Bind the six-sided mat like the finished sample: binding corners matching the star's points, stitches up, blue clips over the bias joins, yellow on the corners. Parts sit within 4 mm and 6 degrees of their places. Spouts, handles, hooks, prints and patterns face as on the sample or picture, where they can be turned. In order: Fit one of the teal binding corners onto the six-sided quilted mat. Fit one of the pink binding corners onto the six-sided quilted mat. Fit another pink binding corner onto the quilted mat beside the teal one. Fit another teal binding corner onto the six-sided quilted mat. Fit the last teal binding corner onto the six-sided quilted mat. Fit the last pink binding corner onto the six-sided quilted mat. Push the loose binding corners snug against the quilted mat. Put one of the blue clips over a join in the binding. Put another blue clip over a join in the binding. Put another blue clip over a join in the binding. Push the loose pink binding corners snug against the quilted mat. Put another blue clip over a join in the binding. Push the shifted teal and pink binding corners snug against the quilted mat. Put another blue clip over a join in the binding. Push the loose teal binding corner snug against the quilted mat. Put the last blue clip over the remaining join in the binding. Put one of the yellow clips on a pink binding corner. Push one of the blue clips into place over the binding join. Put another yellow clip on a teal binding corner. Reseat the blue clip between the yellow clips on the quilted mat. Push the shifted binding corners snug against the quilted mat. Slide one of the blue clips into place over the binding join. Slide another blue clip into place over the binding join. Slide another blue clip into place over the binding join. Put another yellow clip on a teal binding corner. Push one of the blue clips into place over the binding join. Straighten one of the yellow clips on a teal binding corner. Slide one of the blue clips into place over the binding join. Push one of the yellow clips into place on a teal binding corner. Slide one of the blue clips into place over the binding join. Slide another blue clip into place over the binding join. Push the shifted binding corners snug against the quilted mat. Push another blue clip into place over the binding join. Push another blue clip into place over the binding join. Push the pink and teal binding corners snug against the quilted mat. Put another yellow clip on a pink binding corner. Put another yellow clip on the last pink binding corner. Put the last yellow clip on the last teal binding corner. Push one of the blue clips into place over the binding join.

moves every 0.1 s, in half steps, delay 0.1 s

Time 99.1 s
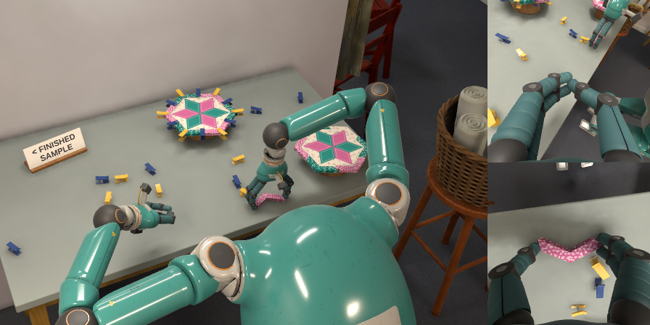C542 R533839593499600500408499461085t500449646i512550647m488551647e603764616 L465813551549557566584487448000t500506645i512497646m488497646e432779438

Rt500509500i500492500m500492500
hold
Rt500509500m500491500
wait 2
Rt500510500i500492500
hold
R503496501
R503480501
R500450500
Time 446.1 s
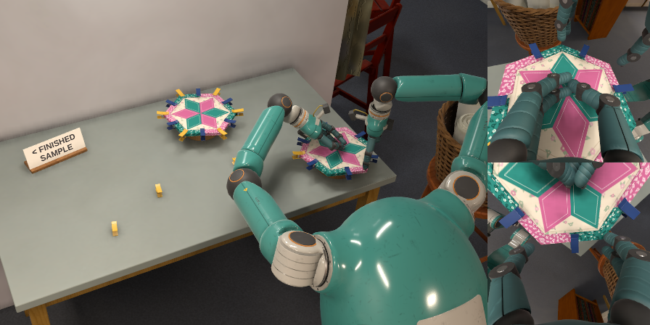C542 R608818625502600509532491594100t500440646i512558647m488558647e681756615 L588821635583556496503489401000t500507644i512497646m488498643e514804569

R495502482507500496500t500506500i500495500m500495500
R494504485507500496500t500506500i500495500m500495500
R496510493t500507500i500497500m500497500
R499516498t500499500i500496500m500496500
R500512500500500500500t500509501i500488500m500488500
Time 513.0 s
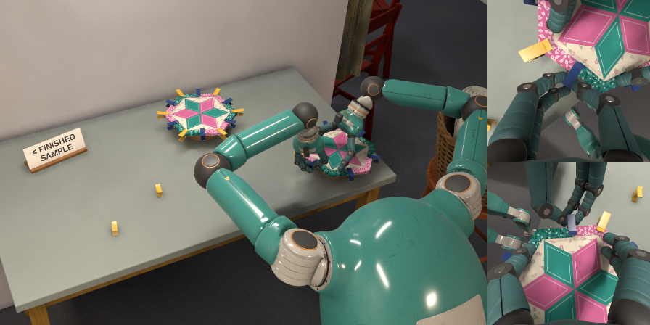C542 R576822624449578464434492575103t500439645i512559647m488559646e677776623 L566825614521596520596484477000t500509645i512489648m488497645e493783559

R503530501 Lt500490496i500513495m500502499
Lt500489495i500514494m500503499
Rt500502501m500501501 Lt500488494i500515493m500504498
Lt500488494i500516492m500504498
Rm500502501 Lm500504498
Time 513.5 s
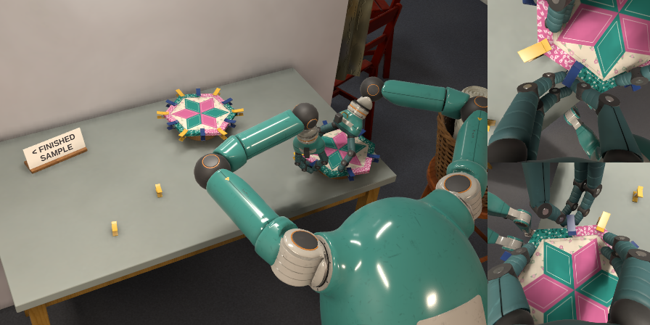C542 R576822624449578463434493575103t500438645i512559647m488559646e677777623 L566825613521596521596484477000t500509645i512489648m488499644e493783559

Rt500502501 Li500517492
Rt500503501
hold
hold
hold
hold
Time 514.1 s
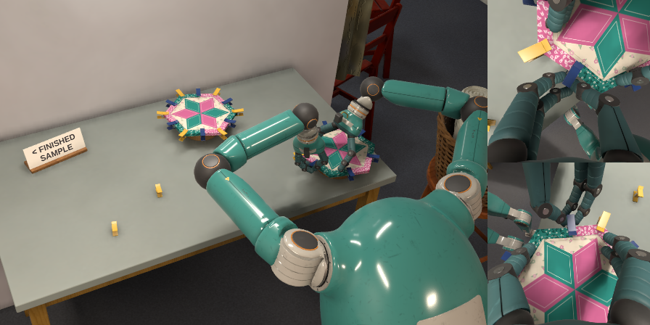C542 R576822624449578463434493575103t500439645i512559647m488559647e677777623 L566825613521596521596484477000t500509645i512489648m488500643e493783559

Rt500503501m500501500
hold
hold
hold
hold
hold
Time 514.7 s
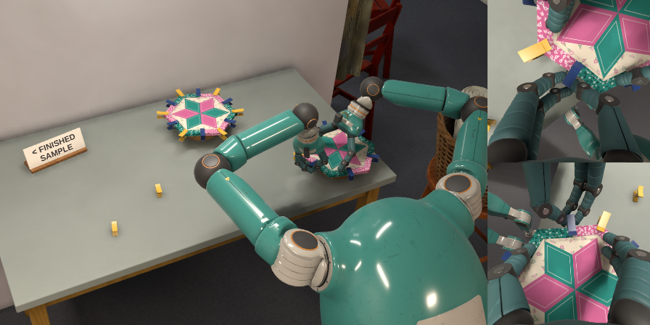C542 R576822624449578463434493575103t500439645i512559647m488560647e677777623 L566825613521596521596484477000t500509645i512489648m488500643e493783559

hold
Rt500503502
hold
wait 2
Rt500503501
L501496502499504498500i500519491
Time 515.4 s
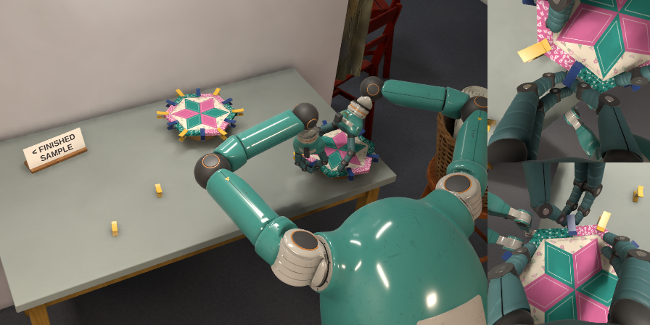C542 R576822624449578463434493575103t500439646i512559647m488560647e677777623 L566825613521596521596484477000t500509645i512489648m488500643e493783559

Rm500499500 L503494501499520498500t500487494m500504498
L506494499499530498500i500520490
L506494499500522500500
Rt500504500
hold
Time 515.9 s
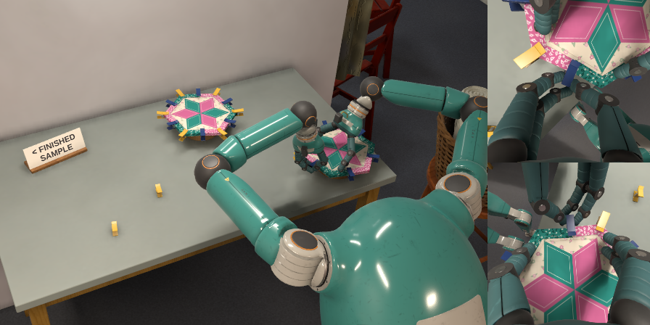C542 R576822624450578463434493575104t500438646i512559647m488559646e677777623 L566825613523596517591485462000t500508645i512488648m488500643e493784560

Rt500505501
hold
Li500522489
Rt500506502
Rm500500501
Rt500507501
hold
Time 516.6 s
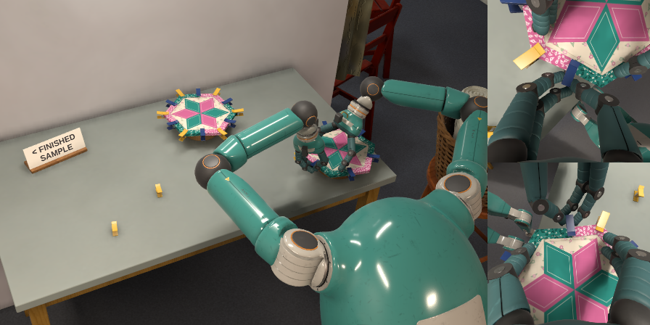C542 R576822624450578462434493575104t500438645i512559647m488559646e677777623 L566825613523596517591485462000t500508645i512488648m488500643e494784560

Rt500507501
hold
Rt500507502
Rt500508502
hold
Lt500489495i500523489
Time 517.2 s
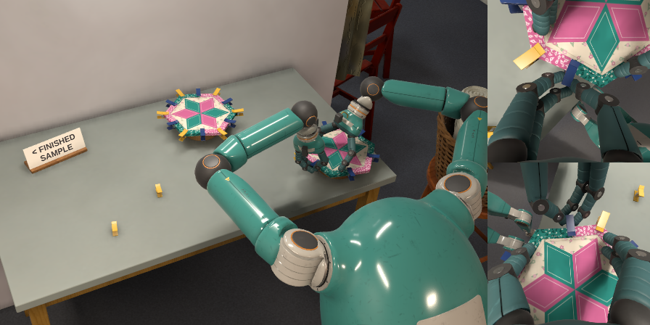C542 R576822624450578462434493575104t500439645i512559647m488560647e677777623 L566825613523596517591485462000t500508645i512488648m488500643e494784560

hold
hold
hold
Rt500509502
hold
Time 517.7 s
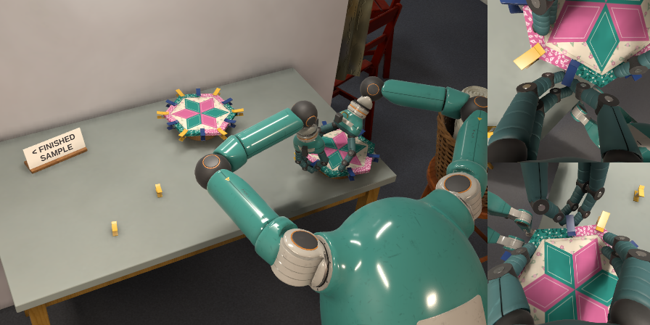C542 R576822624450578462434493575104t500439645i512559647m488560647e677777623 L566825613523596517591485462000t500508646i512488648m488500643e494784560

hold
hold
hold
Rt500509502
L501496502499502498500i500524488
L503496501499512498500
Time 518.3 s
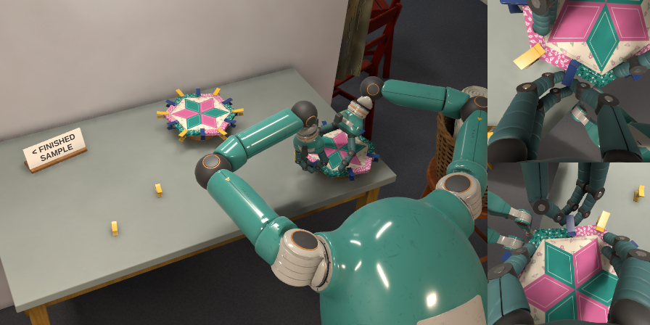C542 R576822624450578462434493574104t500439645i512559647m488560647e677777623 L566825613523596517591484462000t500508646i512488648m488500643e494784560

Rm500498500 L504494498499518498500
L505494497499514498500
Rt500510502
L504496500
L504496500501502497500
Rm500498501
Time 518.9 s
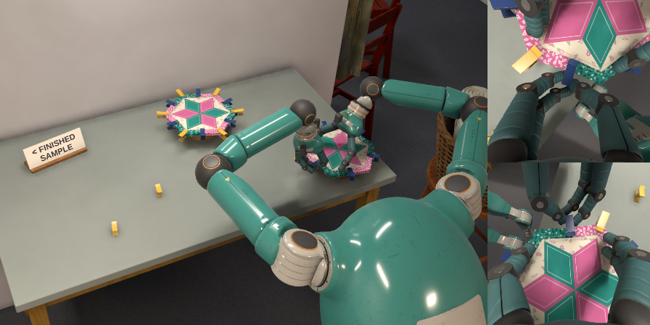C542 R576822624450578462433493574104t500439645i512559647m488560646e677777623 L566825613525596515588484455000t500508646i512487648m488500643e494784560

Rt500511502
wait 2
R501508502 L501496502498496496500
R501486502t500512502 L497496504496492497500t500490495i500525487
R505464509m500497501 L496498502496494497500
R511454512t500505500m500500501
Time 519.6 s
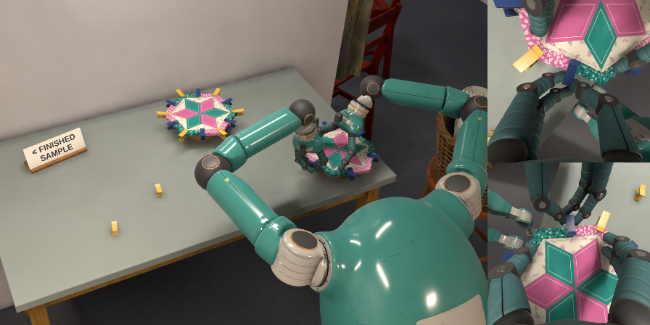C542 R576821624451579463433494574098t500445647i512559647m488559647e677777623 L566824613525596515589483457000t500508646i512489648m488500643e494784560

R509468509t500499499m500501500 Lt500488495i500519490m500504498
Rt500492499
Rt500491499
Rt500492499
Rt500496499
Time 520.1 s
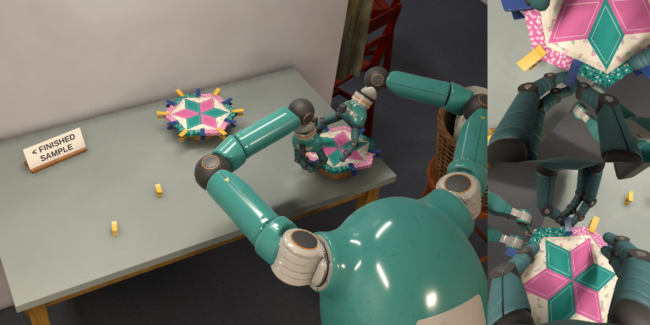C542 R578814625450578464434492575098t500444646i512559647m488559647e678775622 L566824613526596514589482458000t500508646i512492647m488500643e493784559

hold
hold
hold
hold
hold
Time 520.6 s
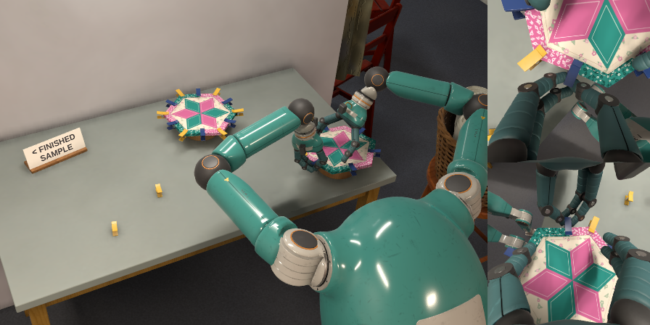C542 R578814625450578464434492575102t500440646i512559647m488559647e678775622 L566824613526596514589482458000t500508646i512492647m488500643e493784559

hold
hold
hold
hold
hold
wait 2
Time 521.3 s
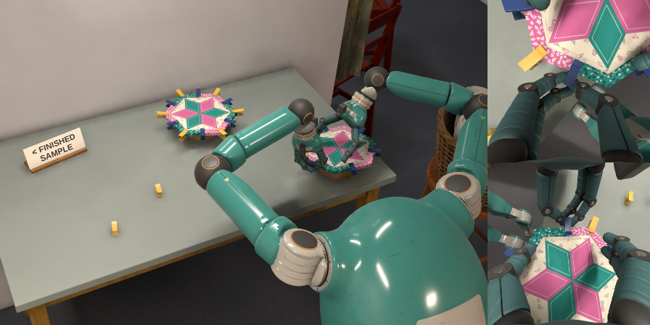C542 R578814625450578464434492575102t500440646i512559647m488559647e678775622 L566824613526596514589482458000t500508646i512492647m488500643e493784559

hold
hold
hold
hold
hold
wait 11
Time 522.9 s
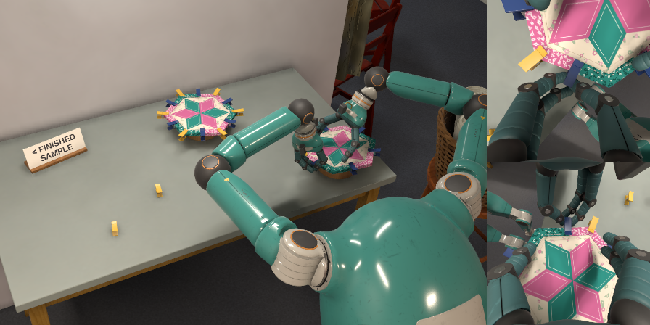C542 R578814625450578464434492575102t500440646i512559647m488559647e678775622 L566824613526596514589482458000t500508646i512492647m488500643e493784559

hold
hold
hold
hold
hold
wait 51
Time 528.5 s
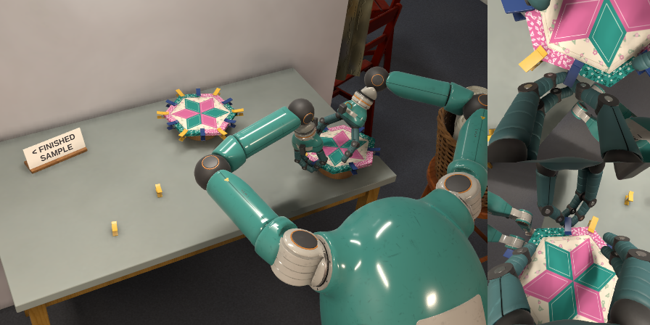C542 R578814625450578464434492575102t500440646i512559647m488559647e678775622 L566824613526596514589482458000t500508646i512492647m488501643e493784559

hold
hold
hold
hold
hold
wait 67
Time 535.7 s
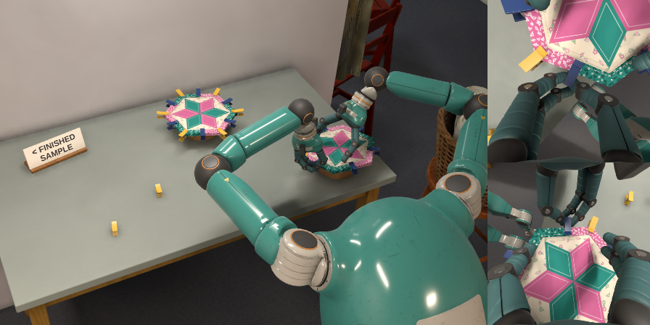C542 R578814625450578464434492575102t500440646i512559647m488559647e678775622 L566824613526596514589482458000t500508646i512492647m488501643e493784559

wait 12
Lt500494497i500511495m500502499
Lt500499500i500501500m500501500
Lt500501500i500499500m500499500
Lt500503500i500497500m500497500
Lt500503499i500497499m500495500
Lt500507499i500493499m500490501
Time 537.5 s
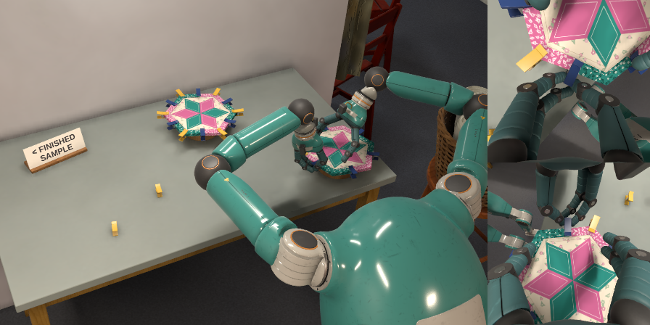C542 R578814625450578464434492575102t500440646i512559647m488559647e678775622 L566824613526596514589482458000t500510646i512490647m488500642e493784559

Lt500512499i500488499m500484503
Lt500510500i500489500m500485503
Lt500506500i500494500
Li500500501m500494502
Lm500496501
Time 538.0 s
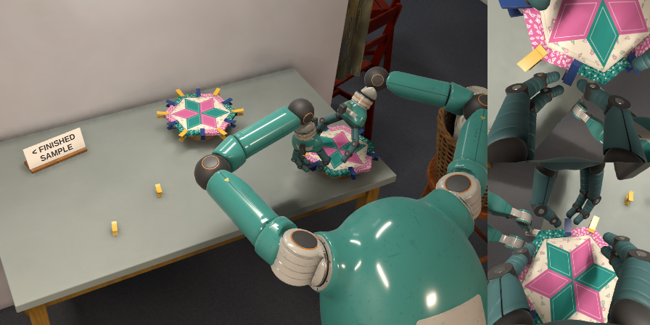C542 R578814625450578464434492575102t500440646i512559647m488559647e678775622 L566824613526596514589482458024t500522645i512478646m488483645e493784559

Lt500499500
Li500501500
hold
L495500496e495492496
L489500488
L481498481
L475496475
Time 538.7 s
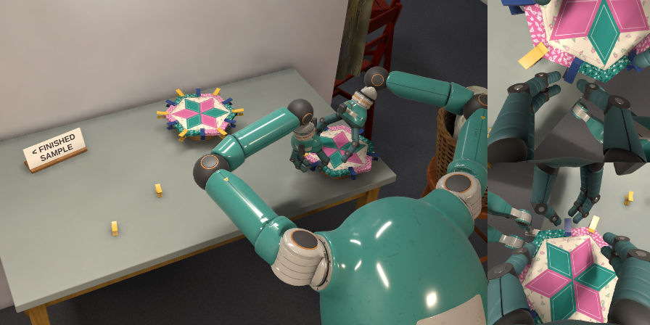C542 R578814625450578464434492575102t500440646i512559647m488559647e678775622 L564824611526596514589482458023t500521645i512480647m488480646e491784557

L477494478
L486496487
hold
hold
hold
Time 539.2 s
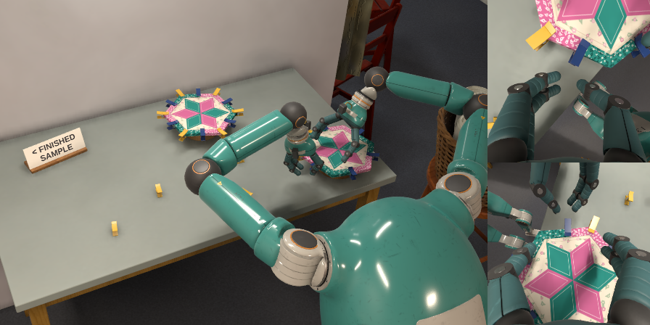C542 R578814625450578464434492575102t500440646i512559647m488559647e678775622 L560823608526596514589482458023t500521645i512480647m488480646e488783554

R502496504497498499500t500506500i500496500m500496500 L492498498501504502500t500502500i500498500m500498500
R507492508494498501500 L480494493504512503500
R507490510492496502500i500496500 L462492484506524506500
R508490511491496500500i500495500m500496500 L445490478507536508500
R507488510489496501500m500496500 L428490473508548511500
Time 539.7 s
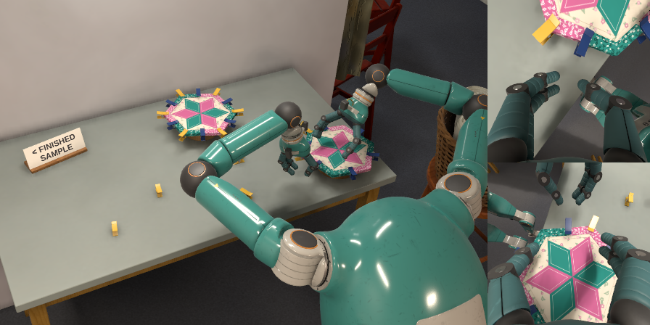C542 R579812627450576458432495573093t500445645i512555647m488555647e678775622 L553822605524596514581487443027t500523645i512478647m488478646e483783550

R507488510489496501500t500501500i500495500m500496500 L417490468511554512500
R507490510491494500500t500502500i500495500m500496500 L410492464511558512500
R507494510491494500500t500503500i500495500m500496500e490498503 L410494464508558511500
R508496511489496501500t500503500i500495500m500496500 L411498466508560511500e463494436
R509496513489496501500t500503500i500495500m500496500 L411498466509560513500e467494434
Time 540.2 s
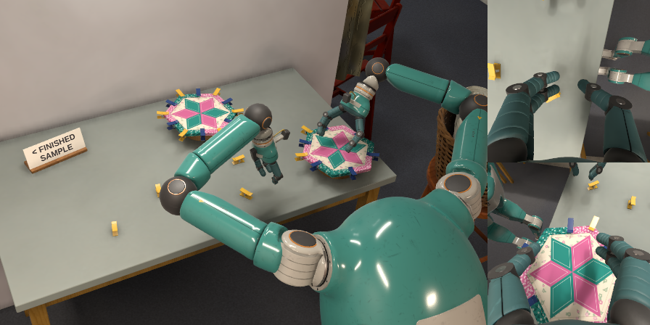C542 R582810630451571449429501570084t500448645i512548647m488549647e676776623 L529820596521597511542501409027t500523645i512478647m488478646e472782533

R508496511489496501500t500503500i500495500m500496500 L410498464508560514500e473492437
R508496511489496501500t500503500i500495500m500496500 L411498466507560512500
R507502510489494501500t500504500i500495500m500495500 L411502466506560511500
R508502511491494500500t500504500i500495500m500495500 L411502466506558511500
R508502511491496500500t500504500i500495500m500495500 L410502464506560511500
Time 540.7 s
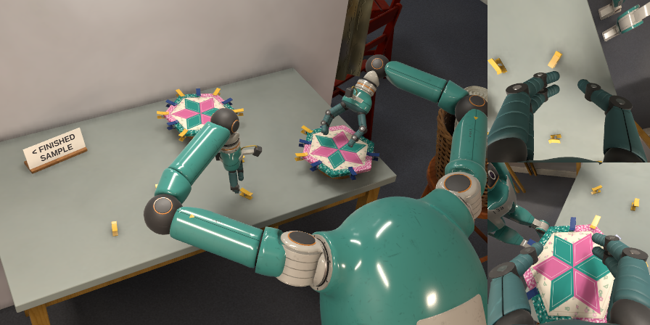C542 R584809633453565441426507567073t500453645i512541647m488544647e673778625 L505820587516598508489510401027t500523645i512478647m488478646e465781516

R508502511490496503500t500504500i500495500m500495500 L413504465506560511500
R508500511490496503500i500495500m500495500 L413504465506560511500
R508500511489496501500t500505500i500495500m500495500 L408504465506560511500
R507500510491496500500t500505500i500495500m500495500 L411504466505560509500
R507502508491496500500t500505500i500495500m500495500 L411508466503562510500
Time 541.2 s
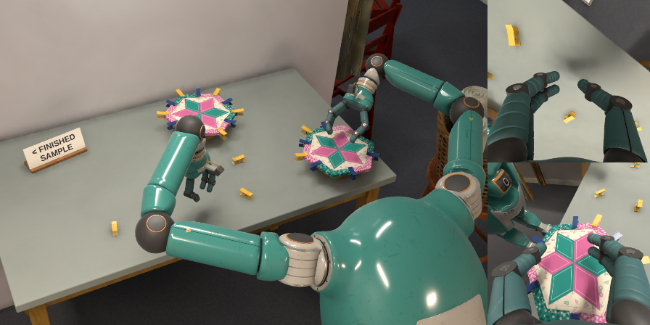C542 R586809635454559433423512563060t500459645i512534647m488537647e670780626 L481821578511599506438512422027t500523645i512478647m488478646e463780502

Rt500505500i500495500m500495500 L411508466503562510500
Rt500505500i500495500m500495500 L411508466502560508500e502484465
Rt500505500i500495500m500495500 L410508464500560509500e502488470
Rt500505500i500495500m500495500 L411510466500560509500e502494474
Rt500505500i500495500m500494500 L411512466500562509500
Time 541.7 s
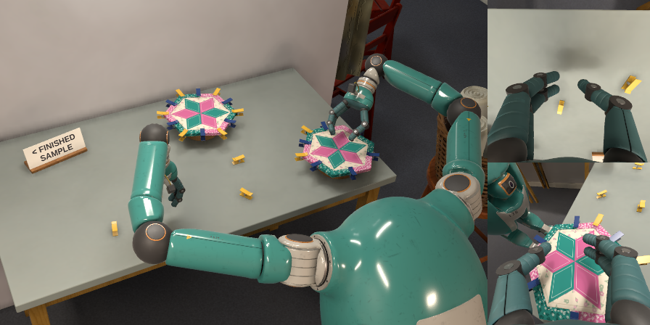C542 R587810636455557432423513562046t500466646i512528647m488530647e669781626 L457824569506600503406507468027t500523645i512478647m488478646e463777494

Rt500505500i500495500m500494500 L411512466500562509500
Rt500505500i500495500m500494500 L410514464499562507500
Rt500505500i500495500m500494500 L414516467499560507500
Rt500505500i500495500m500494500 L425518470498554505500
Rt500505500i500495500m500494500 L438518474498544505500
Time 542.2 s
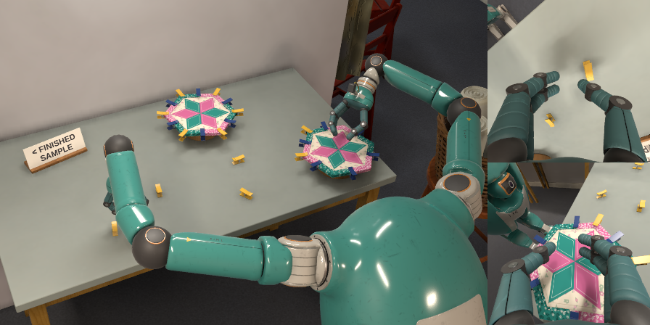C542 R587810636455557432423513562031t500473646i512521647m488522647e669781626 L434828560502600501402502521027t500523645i512478647m488478646e463778492

Rt500505500i500495500m500494500 L459516483497528504500
Rt500505500i500495500m500494500 L477514492499516503500
Rt500505500i500495500m500494500
Rt500505500i500495500m500494500
Rt500505500i500495500m500494500
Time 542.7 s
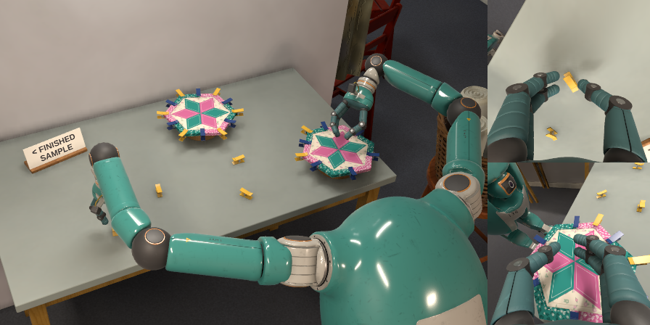C542 R587810636455557432423513562017t500480645i512514647m488513647e669781626 L428831557500600500406500535027t500523645i512478647m488478646e463780492

Rt500505500i500495500m500494500 L500500500
Rt500505500i500494500m500494500
Rt500505500i500494500m500494500
Rt500505500i500494500
Rt500505500
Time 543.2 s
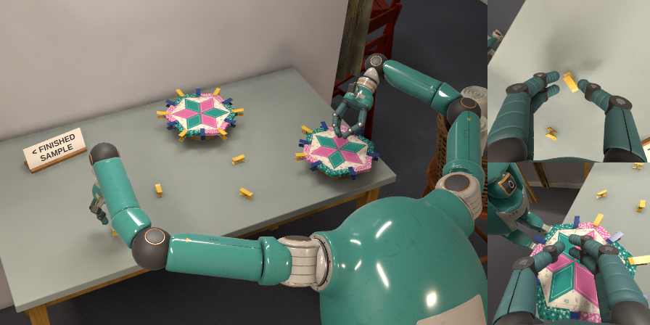C542 R587810636455557432423513562002t500487646i512506647m488506647e669781626 L428831557500600500406500535027t500523645i512478647m488478646e463779492

Rt500505500 L500506500
Rt500505500 L500516500
Rt500501499i500499499m500499499 L500528500
Rt500508496i500494497m500493497 L500536500
Rt500517491i500486493m500486493 L500534500
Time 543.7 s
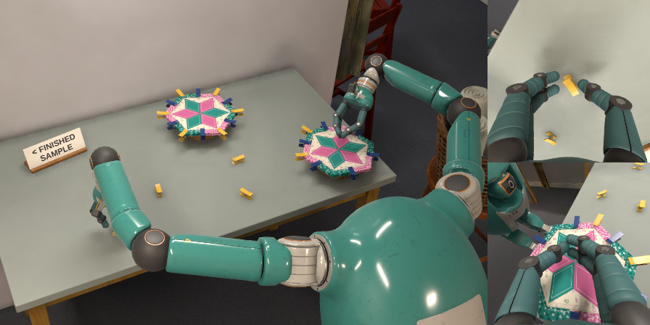C542 R587810636455557432423513562000t500493645i512503646m488503646e669781626 L428836557500600500406500535027t500523645i512478647m488478646e463781491

Rt500523486i500481489m500481489 L500524500
Rt500516491i500487493m500487493 L500514500
Rt500508496i500493497m500493497
Rt500501500i500499500m500499500
Rt500497501i500502501m500502501
hold
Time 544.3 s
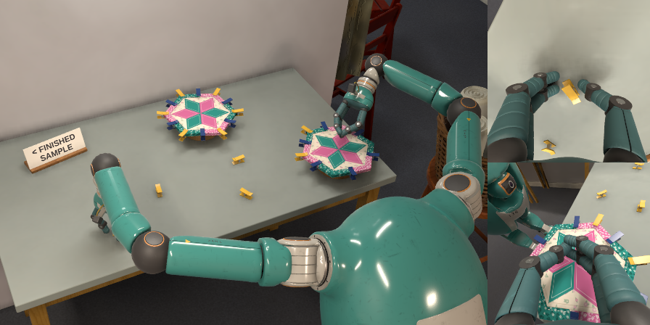C542 R587810636455557432423513562000t500496644i512501646m488501646e669781626 L428839557500600500406500535027t500523645i512478647m488478646e463782491

Lt500499500i500502500m500501500
Lt500496500i500505500m500505500
hold
L501502502501498502500t500496500i500506500
Lt500496500i500506500m500505500
L500502500500500500500t500496500i500505500m500505500
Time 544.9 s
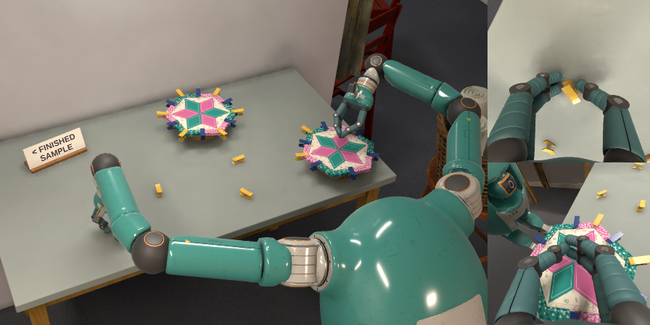C542 R587810636455557432423513562000t500494644i512502646m488502646e669781626 L428839558500600500406500534018t500518645i512483647m488483646e463782491

Lt500496500i500505500
Lt500496500i500505500m500505500
Rt500501500i500499499m500499499 Lt500496500i500505500m500505500
Lt500496500i500505500m500505500
Lt500496500i500505500m500505500
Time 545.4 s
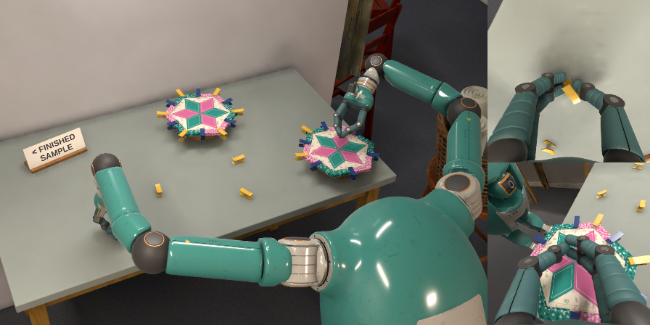C542 R587810636455557432423513562000t500494644i512502646m488502646e669781626 L428839558500600500406500534007t500513645i512489647m488489647e463782491

Ri500499500 Lt500496500i500505500m500505500
Lt500496500m500501500
Lt500498499i500501499m500503499
Lt500496497i500502498m500505497
hold
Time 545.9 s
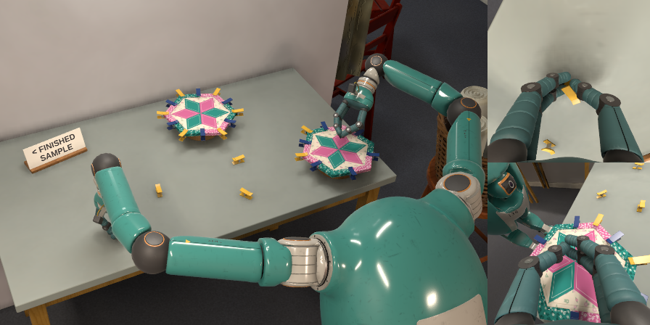C542 R587810636455557432423513562000t500494644i512502646m488502646e669781626 L428839558500600500406500534000t500510646i512495646m488491647e463782491

Lt500495498i500503499m500507498
R500508500 L500494500
R500520500 L500482500m500506498
R501536502 L508472502m500507498
R501552502 L523470506500502500500
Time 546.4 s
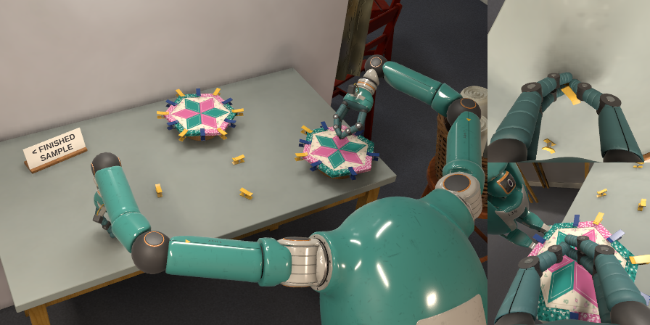C542 R587812636455557432423513562000t500494644i512502646m488502646e669783626 L428837558500600500406500534000t500509645i512498645m488492647e463781491

R500556500 L550472512500504500500
R500544500 L577476520499508498500
R500530500501500502500 L600480525499510498500
R501528502 L611482529500510496500e502490499
R503530501 L616482530500510496500e500494509
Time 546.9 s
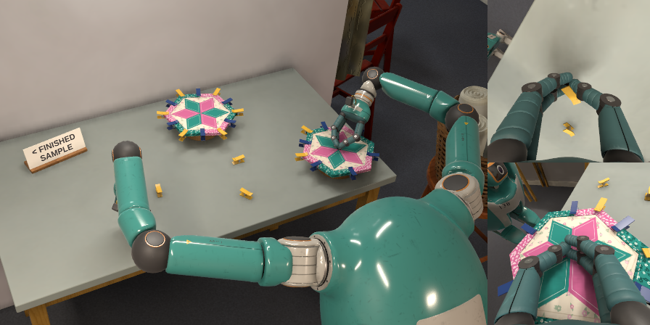C542 R586822636454557432422512562000t500494644i512502646m488500644e669787626 L447830562500600500408500540000t500509645i512498645m488492647e463778489

Rm500502502 L620484533500510496500e499500523
Rt500501500e504500498 L620488533500512496500e499504532
L618488534500512496500e498510542
Rm500504503 L620488533501510497500
R507528501t500501500 L622488532501510497500
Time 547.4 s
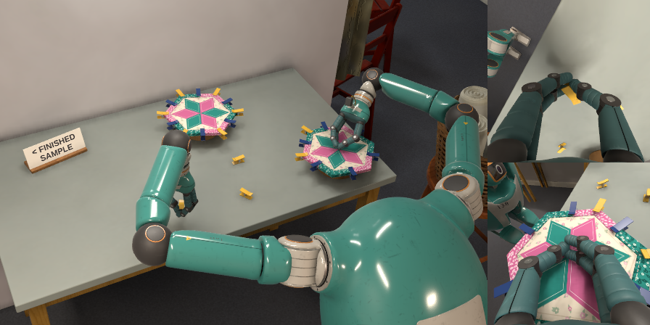C542 R586822636454556432422511562000t500493645i512502646m488499643e669786626 L479826569503600500413502549000t500509645i512498645m488492647e463780499

L619490531500512496500
Rt500500499 L620492533500512496500
L621494535498512496500
Rm500504503 L620494533499510498500e526512598
L620494533501510497500e534502597
